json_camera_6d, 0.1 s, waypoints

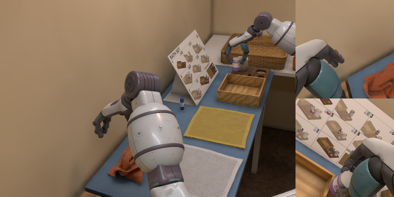R 487 -208 1753, 8 86 50, -91 -14 38, 38, tips 22 28 153, 30 86 154, 6 86 154. L -95 125 1108, 8 86 51, 91 14 -38, 119, tips 22 14 152, 30 -130 154, 6 -130 154. Camera 1693, -8 -86 -50
{"right": {"position": [0.487, -0.208, 1.753], "rotation": [-0.397, 0.485, -0.780, -0.915, -0.138, 0.380], "gripper": 0.038, "thumb": [0.022, 0.028, 0.153], "index": [0.030, 0.086, 0.154], "middle": [0.006, 0.086, 0.154]}, "left": {"position": [-0.095, 0.125, 1.108], "rotation": [0.400, -0.493, 0.773, 0.913, 0.139, -0.384], "gripper": 0.119, "thumb": [0.022, 0.014, 0.152], "index": [0.030, -0.130, 0.154], "middle": [0.006, -0.130, 0.154]}}

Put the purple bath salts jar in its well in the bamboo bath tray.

{"right": {"position": [0.507, -0.211, 1.791], "rotation": [-0.393, 0.491, -0.778, -0.916, -0.137, 0.377], "gripper": 0.024, "thumb": [0.022, 0.034, 0.152], "index": [0.030, 0.081, 0.154], "middle": [0.006, 0.085, 0.154]}, "left": {"position": [-0.095, 0.125, 1.108], "rotation": [0.400, -0.492, 0.773, 0.913, 0.138, -0.384], "gripper": 0.119, "thumb": [0.022, 0.014, 0.152], "index": [0.030, -0.130, 0.154], "middle": [0.006, -0.130, 0.154]}}
